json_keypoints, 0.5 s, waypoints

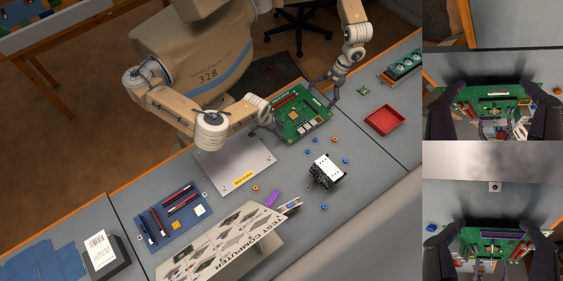R 333 67 832, 8 40 -91, -98 18 0, 100, tips 0 -59 146, 0 58 146. L 373 324 836, -7 -41 -91, 99 -16 0, 100, tips 0 59 146, 0 -58 146. Base. Camera 645 -464 1866, -39 27 -88, 68 73 -8
{"right": {"points": [323.8, 19.0, 941.9, 392.0, 56.7, 832.7, 273.6, 77.8, 832.2], "thumb": [0.0, -58.9, 146.1], "index": [0.0, 58.0, 146.4]}, "left": {"points": [381.5, 372.9, 944.8, 432.5, 314.0, 835.6, 314.2, 333.4, 835.8], "thumb": [0.0, 58.6, 146.2], "index": [0.0, -57.9, 146.3]}, "base": [0.0, 0.0, 0.000]}

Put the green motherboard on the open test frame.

{"right": {"points": [313.8, -40.8, 968.8, 381.8, -1.8, 860.0, 263.8, 18.9, 859.6], "thumb": [0.0, -58.3, 146.5], "index": [0.0, 58.1, 146.4]}, "left": {"points": [372.8, 306.8, 970.0, 423.6, 246.6, 861.4, 305.2, 266.8, 861.2], "thumb": [0.0, 58.2, 146.1], "index": [0.0, -57.9, 147.3]}}
